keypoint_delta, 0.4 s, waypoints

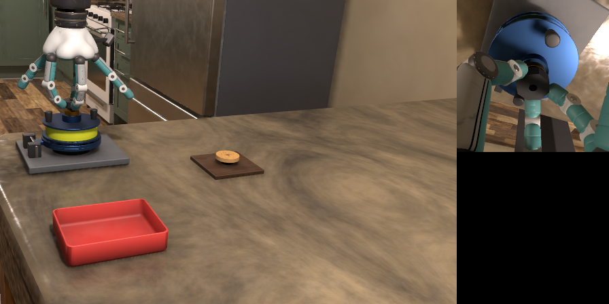R -293 296 1034, 0 100 0, 1 0 -100, 29, tips 0 -22 146, 111 -36 130, 13 20 146, -13 17 146, -111 -36 130. Base. Camera 421, 3 34 94, 100 -10 0

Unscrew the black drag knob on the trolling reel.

R501499499476500476522500527t500527483i489503509m488478485r514482487l509503508
